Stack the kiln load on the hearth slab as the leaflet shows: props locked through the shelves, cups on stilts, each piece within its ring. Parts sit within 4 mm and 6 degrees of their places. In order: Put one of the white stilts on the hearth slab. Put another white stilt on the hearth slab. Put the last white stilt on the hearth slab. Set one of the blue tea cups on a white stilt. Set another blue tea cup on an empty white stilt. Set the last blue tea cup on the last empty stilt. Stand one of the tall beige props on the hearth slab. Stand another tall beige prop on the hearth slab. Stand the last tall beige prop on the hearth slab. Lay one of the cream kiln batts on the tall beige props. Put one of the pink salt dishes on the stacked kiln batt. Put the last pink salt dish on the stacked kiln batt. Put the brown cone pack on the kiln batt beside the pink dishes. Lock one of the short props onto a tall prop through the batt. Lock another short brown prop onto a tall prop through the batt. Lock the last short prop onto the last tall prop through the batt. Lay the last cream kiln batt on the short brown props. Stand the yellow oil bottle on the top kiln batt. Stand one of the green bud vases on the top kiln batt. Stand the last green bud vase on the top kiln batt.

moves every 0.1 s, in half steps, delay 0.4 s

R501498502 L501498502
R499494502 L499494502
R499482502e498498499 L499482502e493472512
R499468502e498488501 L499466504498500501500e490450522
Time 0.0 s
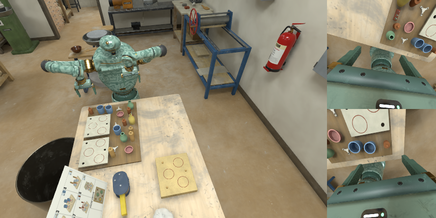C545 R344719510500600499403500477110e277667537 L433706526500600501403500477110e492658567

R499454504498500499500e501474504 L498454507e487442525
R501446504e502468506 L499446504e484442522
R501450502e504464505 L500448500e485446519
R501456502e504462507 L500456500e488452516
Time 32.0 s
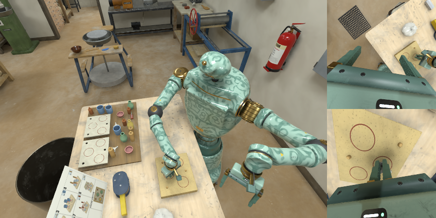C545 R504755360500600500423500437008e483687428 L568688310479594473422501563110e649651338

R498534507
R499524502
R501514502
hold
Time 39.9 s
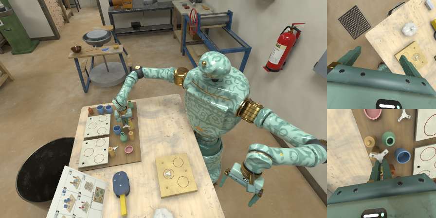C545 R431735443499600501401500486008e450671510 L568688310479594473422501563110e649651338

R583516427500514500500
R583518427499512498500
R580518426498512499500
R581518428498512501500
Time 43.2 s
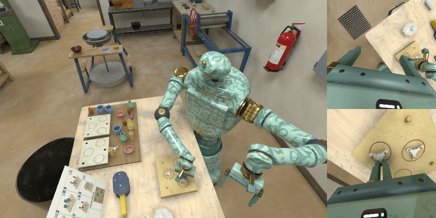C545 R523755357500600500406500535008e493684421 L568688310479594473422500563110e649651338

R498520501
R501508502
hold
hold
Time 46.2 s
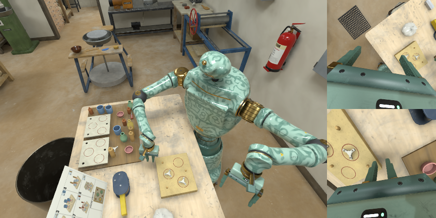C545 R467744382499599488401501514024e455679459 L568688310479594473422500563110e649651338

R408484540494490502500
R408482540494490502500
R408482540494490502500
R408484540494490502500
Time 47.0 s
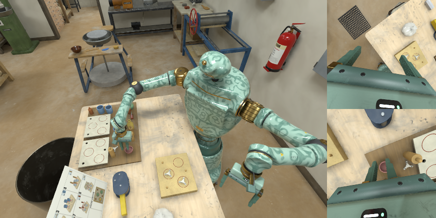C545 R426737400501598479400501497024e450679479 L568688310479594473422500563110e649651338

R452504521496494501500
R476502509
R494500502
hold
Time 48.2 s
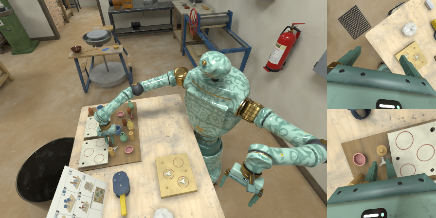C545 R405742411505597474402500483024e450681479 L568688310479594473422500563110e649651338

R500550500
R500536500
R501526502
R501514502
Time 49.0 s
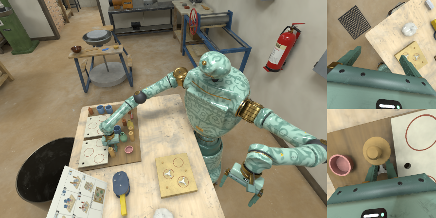C545 R405767411504597475402499481024e455693470 L568688310479594473422500563110e649651338

hold
hold
hold
hold
R501468502
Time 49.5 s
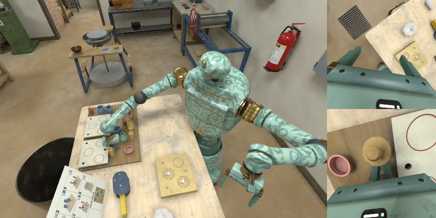C545 R405767411504597475402500481008e455693470 L568688310479594473422500563110e649651338

R501436502
R501410502
R504396499
R518396497499498498500e483450532
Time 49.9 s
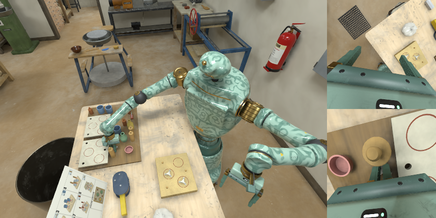C545 R405766411504597475402500481008e455693470 L568688310479594473422500563110e649651338

R538408493499496498500
R568446484501492498500
R595486476501488498500
R608508472499486498500
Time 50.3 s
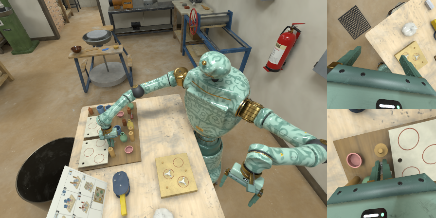C545 R406744411504597474402499481008e450682480 L568688310479594473422500563110e649651338

R611516473499486498500
R609518474501486498500
R608516472501486498500
R608516472499486498500
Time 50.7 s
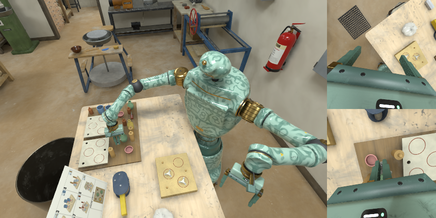C545 R421737407505597475403499475008e449680485 L568688310479594473422500563110e649651338

R609518474500484500500e503508476
R609516474500486500500
R608516472499486498500
R607516472499486498500
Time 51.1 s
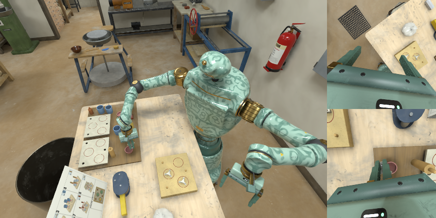C545 R447742400509597476407499464008e450683485 L568688310479594473422500563110e649651338

R605516473500486500500
R607516474500486500500
R607516474500488500500
R605516473500488500500
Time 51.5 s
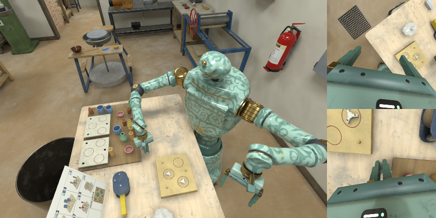C545 R471746393511597477411499454008e451686477 L568688310479594473422501563110e649651338

R605516473500486500500
R605514473499486498500
R601514474500488500500
R580512480500490500500
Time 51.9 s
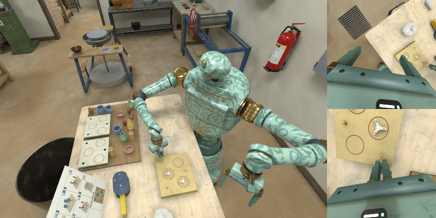C545 R494749387513597478416499446008e456690464 L568688310479594473422501563110e649651338

R557508487500492500500
R532502495
hold
hold
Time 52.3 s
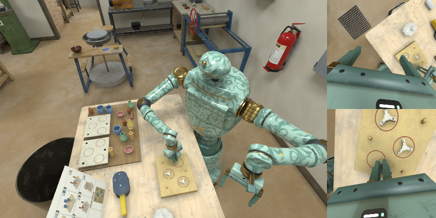C545 R515753381515597480421499438008e464693450 L568688310479594473422500563110e649651338

R498500501
R500502500
R500516500
R502528499
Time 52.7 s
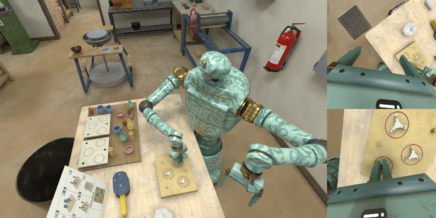C545 R519753380516597480423500437008e466694448 L568688310479594473422501563110e649651338

R502528499
R502524499
R500520500
R501516502
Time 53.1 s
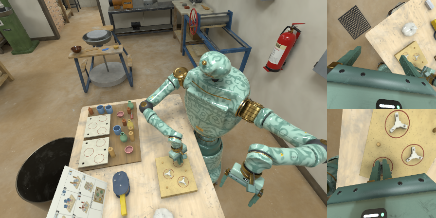C545 R519757380516597480423500437008e467696448 L568688310479594473422500563110e649651338

R501508502
hold
hold
R501504502500500500516
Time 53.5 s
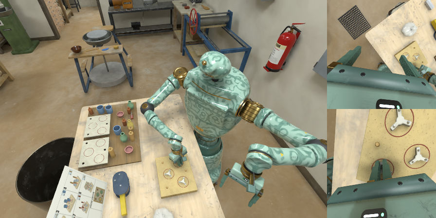C545 R519761380516597480423500437008e468698448 L568688310479594473422500563110e649651338

hold
hold
hold
hold
hold
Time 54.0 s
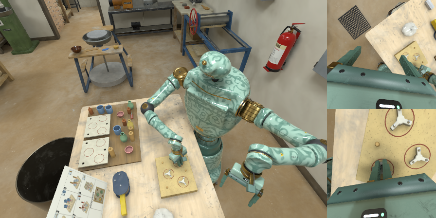C545 R519761380515597480423499437020e468698449 L568688310479594473422500563110e649651338

R496476507
R484450515502500501500
R453446531
R426460547503498503511
R410470556505498503500
R407476557505498503510
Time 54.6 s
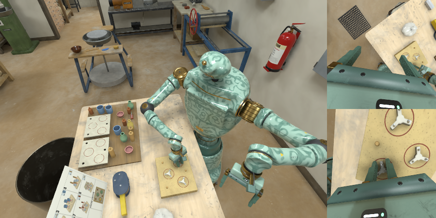C545 R518758381515597480423499437024e466695449 L568688310479594473422500563110e649651338

R407478557506498505500
R407478559506498505511
R407478559506498505500
R407478559506498505511
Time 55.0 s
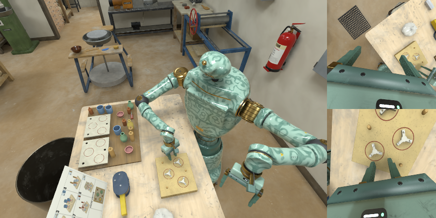C545 R505750389514597482423499436035e458690459 L568688310479594473422500563110e649651338

R407478559505498503500
R408478557505498503511
R407478557506498505500
R407478557506498505500
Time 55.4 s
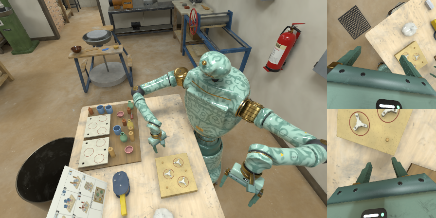C545 R482745404510598486424499435067e450683481 L568688310479594473422500563110e649651338

R409478559506498505500
R409480559506500505500
R407482557506500505500
R407486557504498505503
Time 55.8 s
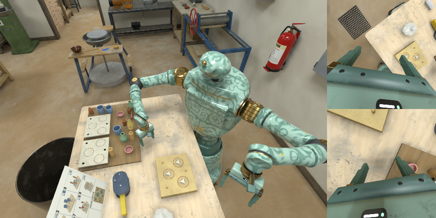C545 R461740416508599490425499434078e449678495 L568688310479594473422500563110e649651338

R407492557504498505500
R407500559506498505500
R410514556506498505500
R412528554
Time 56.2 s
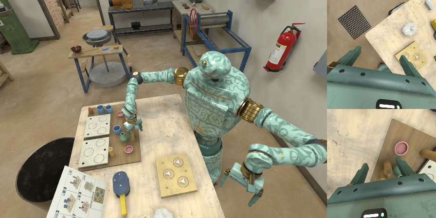C545 R444737428506600493426500433078e449675503 L568688310479594473422500563110e649651338

R415540551504500505500
R423550548504498505500
R438546537504498505500
R456534526
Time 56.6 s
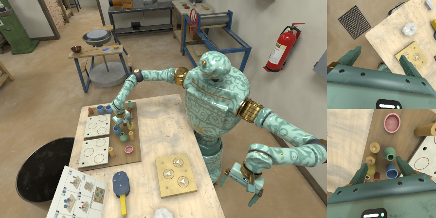C545 R421738442503600497427500431081e451676508 L568688310479594473422500563110e649651338

R479516513
R495504504
hold
hold
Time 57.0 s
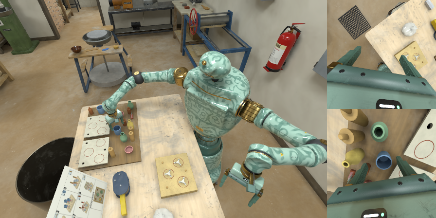C545 R407746451502600499428501431081e451679507 L568688310479594473422500563110e649651338

hold
hold
R502518499501500502500
R504536499
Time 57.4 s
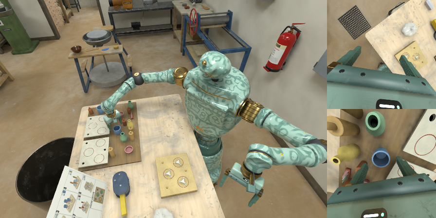C545 R404748453501600499428500431081e451680506 L568688310479594473422500563110e649651338

R504538499e500508492
R502530499500502500500
R500524500
R501520502
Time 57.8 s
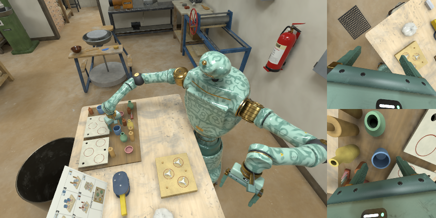C545 R404753452500600500428500431081e451681505 L568688310479594473422500563110e649651338

hold
R500502500
hold
R500500500500500500468
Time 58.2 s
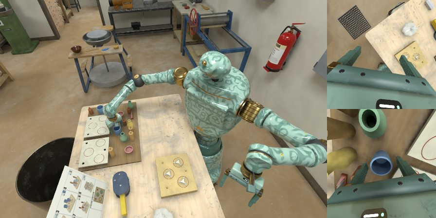C545 R404758452500600500427500431081e451683504 L568688310479594473422500563110e649651338

hold
hold
hold
hold
hold
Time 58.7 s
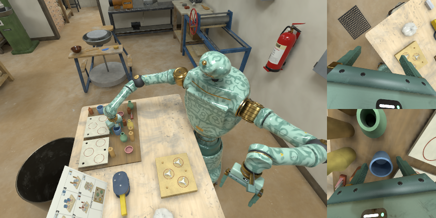C545 R404759452500600500427500431061e451683503 L568688310479594473422500563110e649651338

R502470499
R502438499
R509414495
R519404486
R533408471502498499500
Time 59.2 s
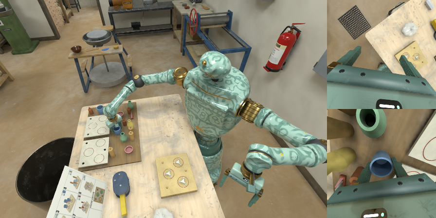C545 R404759452500600500427500431055e451683504 L568688310479594473422501563110e649651338

R550420458
R561436446
R570450439
R576468433
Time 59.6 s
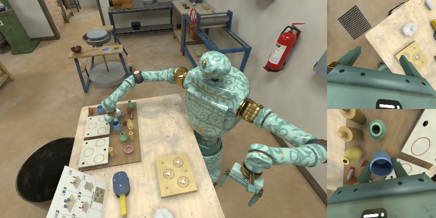C545 R407740450499600500427499431055e450677507 L568688310479594473422501563110e649651338

R579484430e492488461
R581496430
R581502430
R580508432
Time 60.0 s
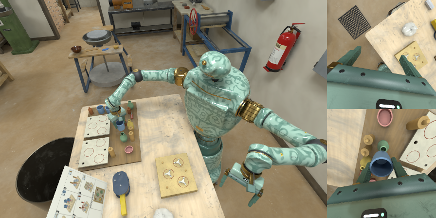C545 R423727436499600500428500431055e449672503 L568688310479594473422501563110e649651338

R578514433
R578518433
R579518430
R578518433500500500500
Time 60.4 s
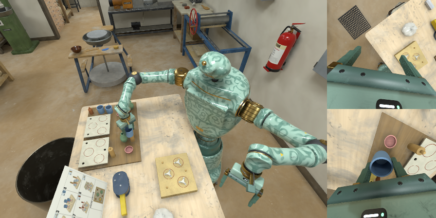C545 R440727420499600500428500431055e448671492 L568688310479594473422501563110e649651338

R578518433
R578518433
R576518433
R576518433
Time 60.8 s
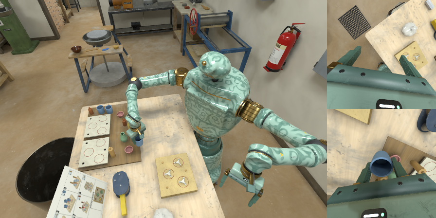C545 R455731406500600500428500431055e449672480 L568688310479594473422501563110e649651338

R577518431
R577518431
R578518433
R578516433
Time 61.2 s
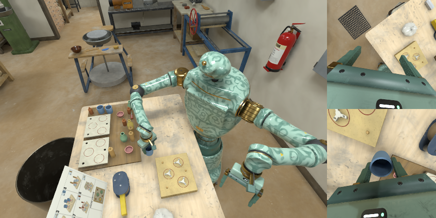C545 R474736390500600501428500431055e455675458 L568688310479594473422501563110e649651338

R573516436
R559514447
R541508463
R520502482
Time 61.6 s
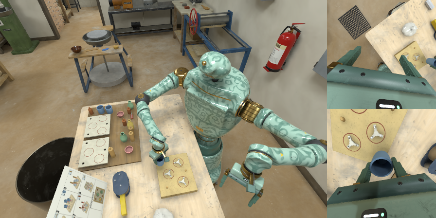C545 R489740376500600501428500431055e463677445 L568688310479594473422501563110e649651338

hold
hold
hold
R498512501
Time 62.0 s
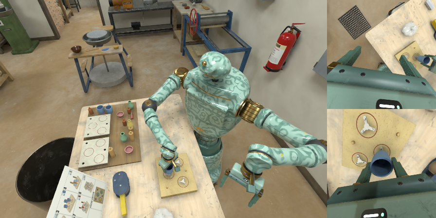C545 R501743366500600501428500431055e474679433 L568688310479594473422501563110e649651338

R496526501498500499500
R496526501
R498520501
R500516500
